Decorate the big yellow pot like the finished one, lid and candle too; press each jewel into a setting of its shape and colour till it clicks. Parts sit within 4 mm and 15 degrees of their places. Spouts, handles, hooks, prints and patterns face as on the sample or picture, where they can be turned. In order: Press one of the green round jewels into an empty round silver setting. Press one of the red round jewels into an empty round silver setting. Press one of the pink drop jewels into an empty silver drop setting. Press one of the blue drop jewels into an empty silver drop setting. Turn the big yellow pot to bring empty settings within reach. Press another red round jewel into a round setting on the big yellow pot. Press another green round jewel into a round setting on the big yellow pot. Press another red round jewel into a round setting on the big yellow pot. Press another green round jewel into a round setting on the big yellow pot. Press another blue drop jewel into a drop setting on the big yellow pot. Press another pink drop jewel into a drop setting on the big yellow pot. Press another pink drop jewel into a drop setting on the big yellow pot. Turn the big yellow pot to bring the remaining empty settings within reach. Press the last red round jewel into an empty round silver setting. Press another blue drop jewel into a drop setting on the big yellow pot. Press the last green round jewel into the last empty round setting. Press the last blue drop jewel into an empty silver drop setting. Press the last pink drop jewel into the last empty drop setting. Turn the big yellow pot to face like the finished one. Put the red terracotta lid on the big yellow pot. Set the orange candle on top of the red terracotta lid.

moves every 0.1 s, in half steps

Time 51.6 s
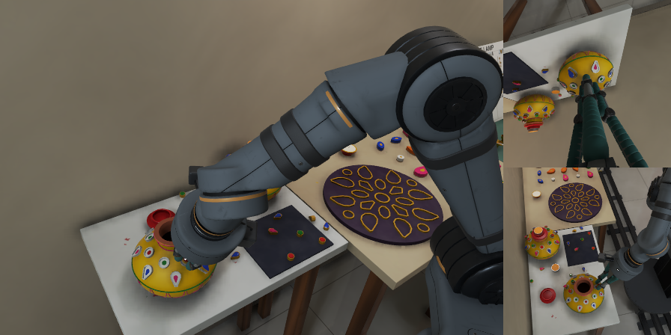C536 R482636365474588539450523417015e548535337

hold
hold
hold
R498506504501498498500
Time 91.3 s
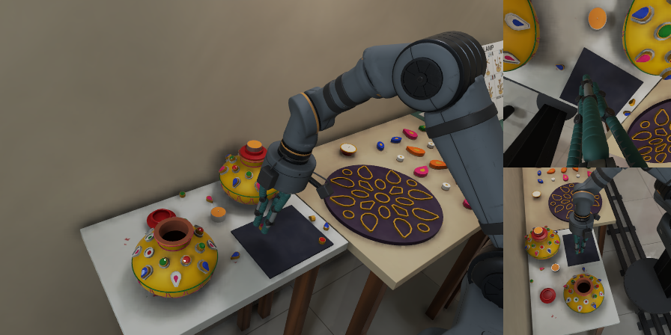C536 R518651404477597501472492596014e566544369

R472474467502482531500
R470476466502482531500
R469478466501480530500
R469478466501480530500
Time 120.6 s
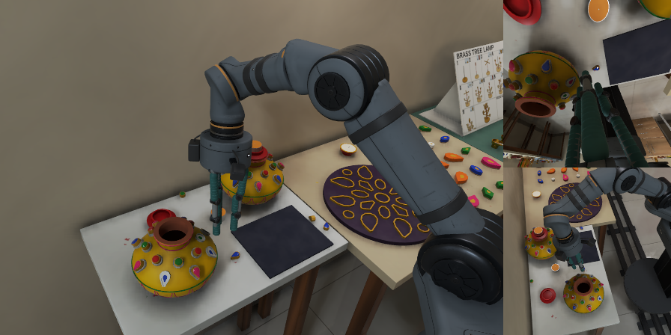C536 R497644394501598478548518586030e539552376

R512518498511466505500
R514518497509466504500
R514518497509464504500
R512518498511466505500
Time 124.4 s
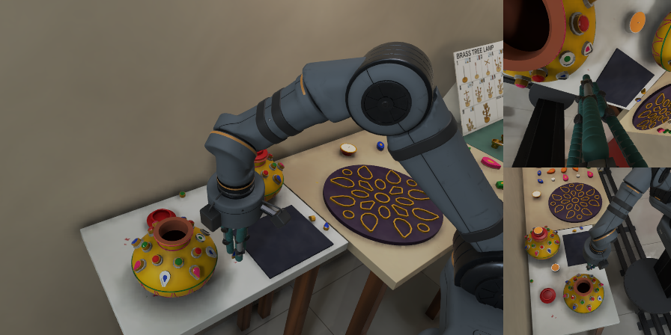C536 R505650383507598517470486594014e546545355

R483460450523476486500
R477462450524474484500
R470466451524476484500
R464468451525476486500
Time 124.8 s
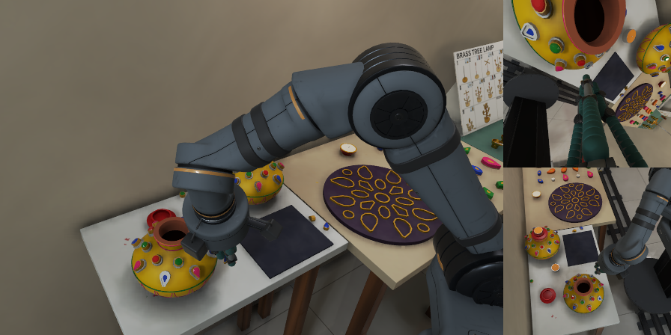C536 R499642372512593536451474583014e541542343

R459474453525476486500
R455478456525476486500
R451484461523476486500
R448488464523474486500
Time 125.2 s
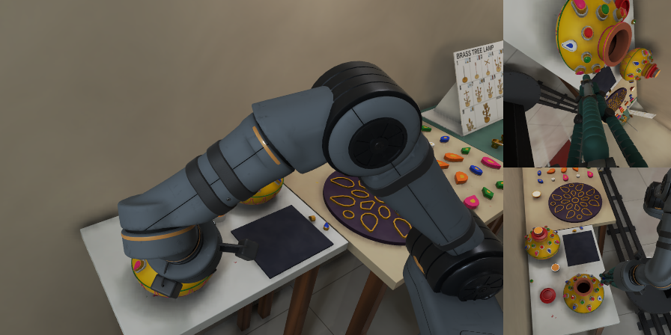C536 R490637363513583554434466567014e531543332

R444496467525474486500
R442502468524476488500
R441510474524476488500
R445516480522478489500e446544457
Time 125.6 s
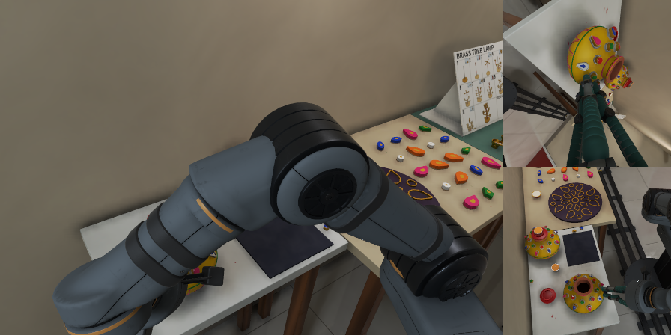C536 R477638357509571570420463547014e517550322

R457520489514484493500e460540471
R469520496506492496500e473528487
R486512503e490516498
Re499504502
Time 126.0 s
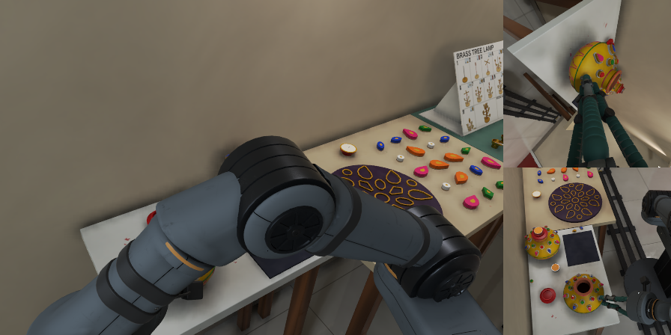C536 R472641356507567574417464541014e511557318

R500500500
hold
R500500500
R504504506501504507500
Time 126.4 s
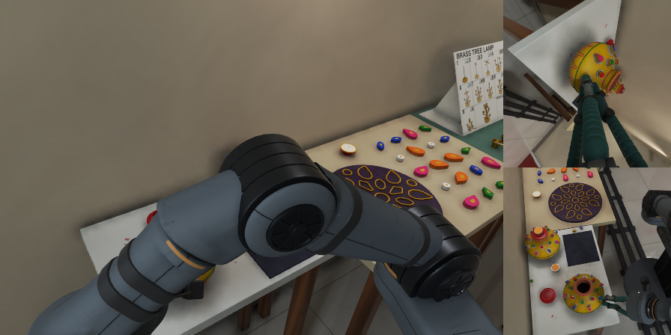C536 R471641356507567574417463541014e511557318

R504508510502506512500
R503510510
R501508509
R501508509
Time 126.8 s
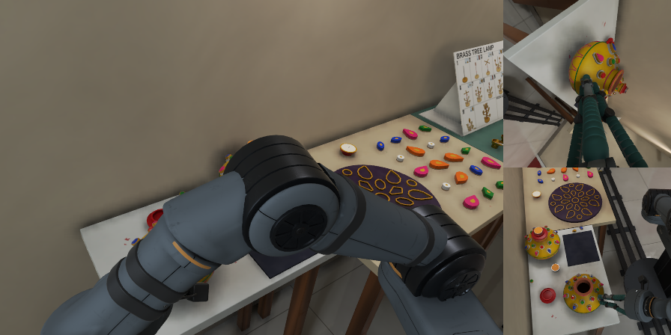C536 R472643358505567574420459543014e512557319

R502510512
R501512513
R502516516
R501518518
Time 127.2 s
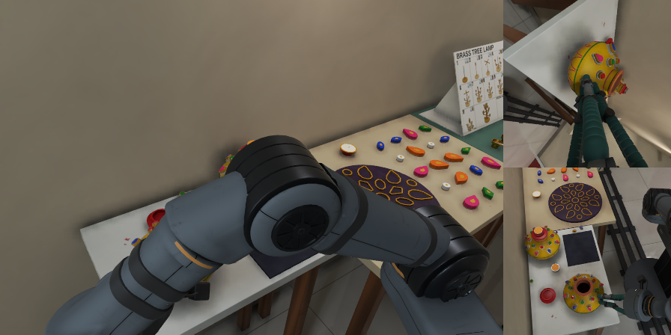C536 R472644359505567574420458543014e512558320

R501516513
R501512509
R500508504
R500506504
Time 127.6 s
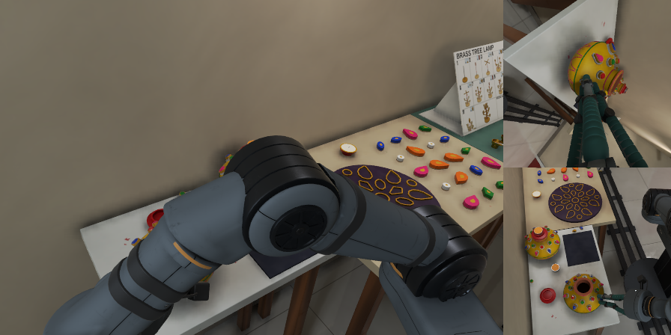C536 R472644359505567574420458543014e512558319

hold
hold
R501504503500500500510
R500502500500500500508
R501502498
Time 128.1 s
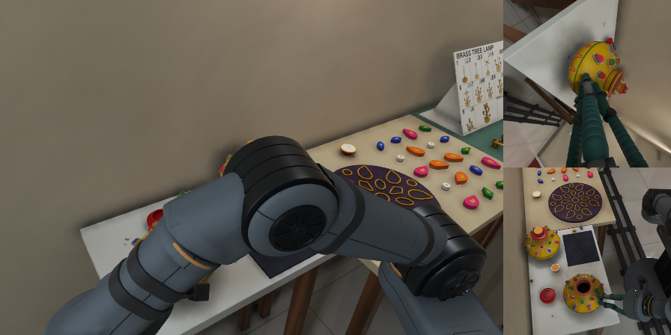C536 R472644359505567574420458543022e512558319

R500496496
R499478491497500501500
R499460493496502500500
R498442514491504505500
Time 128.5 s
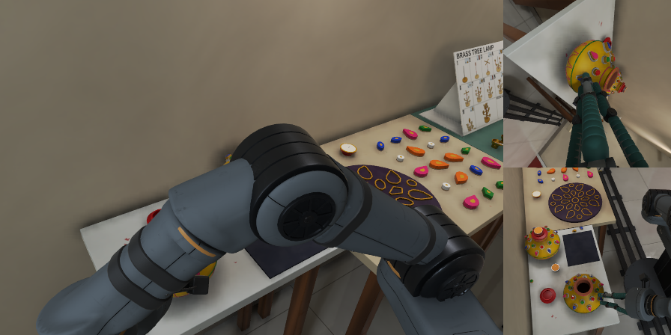C536 R472638358505569573420459544022e513555319

R501434541485506509500
R504442571479508509500
R503458590479508509500
R499476599478508511500
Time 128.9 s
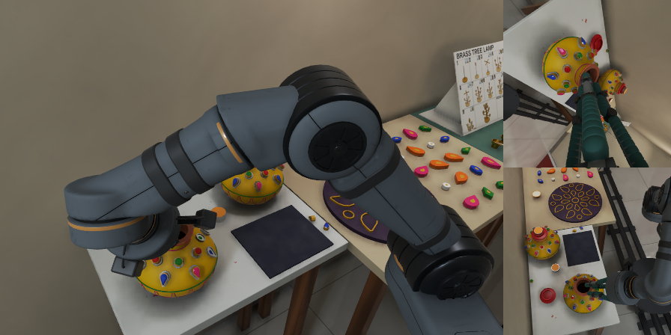C536 R472627371504578563425461553022e522545332

R501490604478508511500
R501504604480506511500e525508571
R501514604480506511500
R501524600478508513500
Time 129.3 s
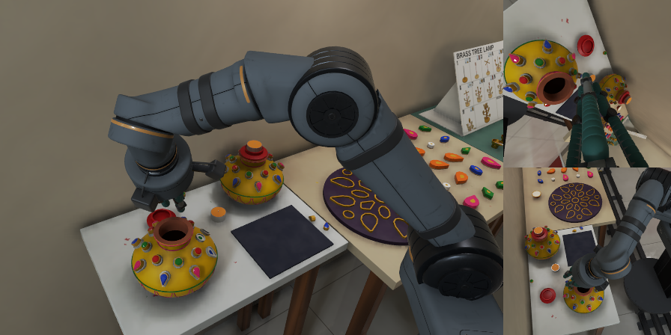C536 R472628393501587549431465564022e527545348

R497532598478508513500
R497538598480506513500
R498544594480506511500
R496550589480508511500
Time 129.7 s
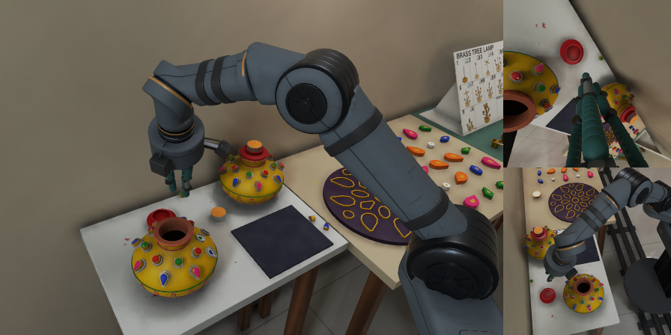C536 R472637417495595532439472574022e526551364

R493556586480508513500
R492562583480506513500
R492562574481506510500
R490560563489504506500
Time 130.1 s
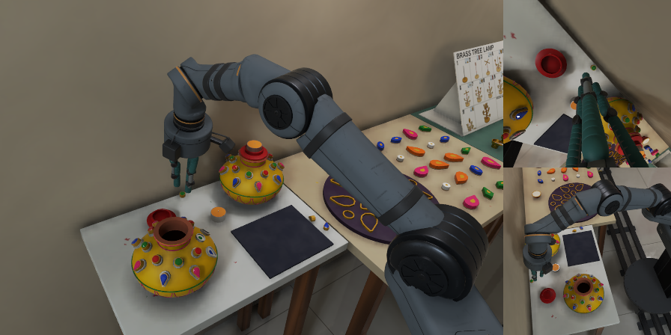C536 R470649434490598518445479581022e523564381

R488556547496502505500
R490546530499500502500
R492534520
R493520508
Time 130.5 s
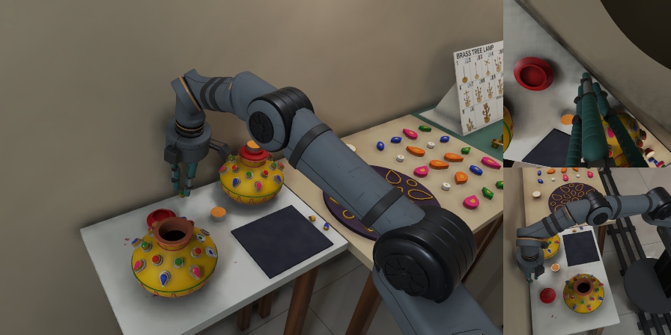C536 R469657440489598517445480581022e519575387

hold
hold
R500500500
hold
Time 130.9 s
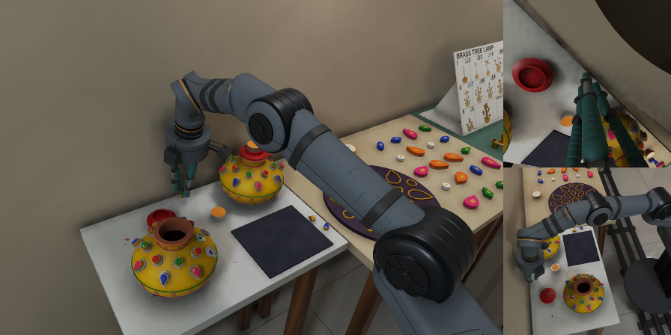C536 R468658441488598517445479581022e519575387

R497512503
R496520505
R496522505
R497516503
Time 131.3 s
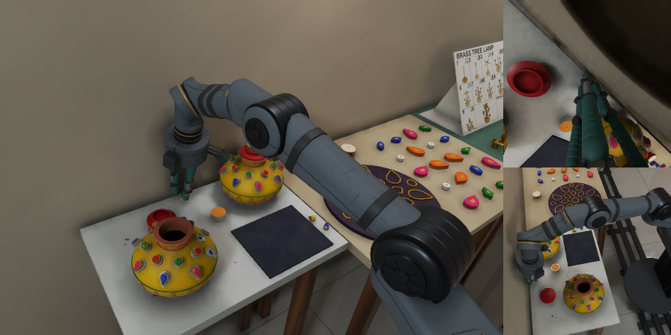C536 R468662441489598517445479581022e518578388

R499508502
hold
hold
hold
R500500500502498501478
